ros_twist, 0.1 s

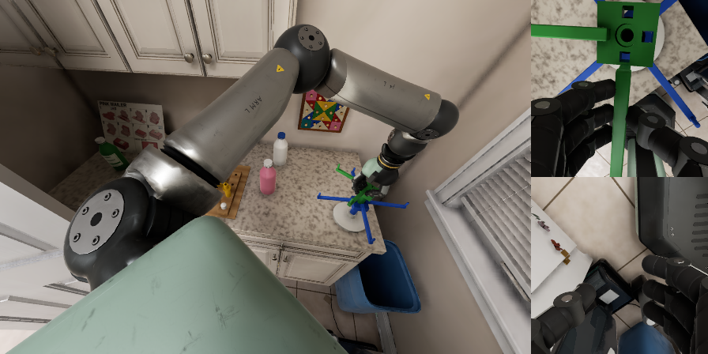R 60 -327 558, -1 0 -100, 0 100 0, 40, tips 0 -30 145, 23 28 146, 0 28 146, -23 28 146. L 618 74 1178, 11 7 -99, -14 -99 -8, 6, tips 0 13 144, 23 -11 146, 0 -11 146, -23 -10 147. Base. Head 45 48. Camera 110 54 1663, 47 47 -74, 70 -71 0

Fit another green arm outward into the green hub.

right_twist: {linear: {x: 0.000, y: 0.000, z: 0.000}, angular: {x: 0.00, y: 0.00, z: 0.00}}
right_gripper: {position: 0.040}
right_thumb: {thumb_x: 0.000, thumb_y: 0.000, thumb_z: 0.000}
right_index: {index_x: 0.000, index_y: 0.000, index_z: 0.000}
right_middle: {middle_x: 0.000, middle_y: 0.000, middle_z: 0.000}
right_ring: {ring_x: 0.000, ring_y: 0.000, ring_z: 0.000}
left_twist: {linear: {x: 0.022, y: 0.001, z: -0.010}, angular: {x: 0.00, y: 0.00, z: 0.00}}
left_gripper: {position: 0.000}
left_thumb: {thumb_x: 0.000, thumb_y: 0.000, thumb_z: 0.000}
left_index: {index_x: 0.000, index_y: 0.000, index_z: 0.000}
left_middle: {middle_x: 0.000, middle_y: 0.000, middle_z: 0.000}
left_ring: {ring_x: 0.000, ring_y: 0.000, ring_z: 0.000}
cmd_vel: {linear: {x: 0.000, y: 0.000}, angular: {z: 0.00}}
head: {pan: 0.00, tilt: 0.00}
